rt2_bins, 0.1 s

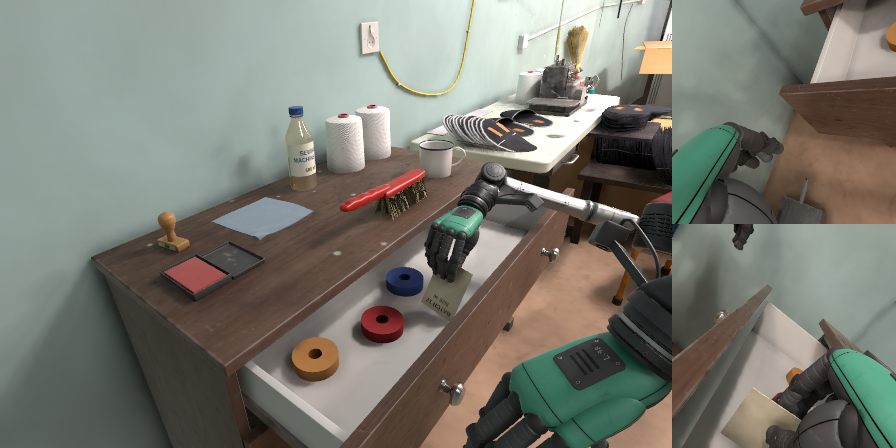R 440 -460 82, 32 32 -89, 62 64 45, 0, tips 15 37 124, 21 53 125, 4 51 125, -13 49 122, -28 50 109. L 491 -70 160, 0 0 -100, -100 0 0, 96, tips 15 12 123, 21 -106 124, 4 -106 125, -13 -107 122, -28 -104 102. Camera 670 156 525, -3 -89 -46, -100 6 -6

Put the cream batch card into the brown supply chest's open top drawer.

0 126 126 125 124 131 128 229 128 125 128 128 131 128 128 133 128 128 133 128 128 131 128 128 128 128 128 128 128 0 128 128 128 128 128 128 128 128 128 128 128 128 128 128 128
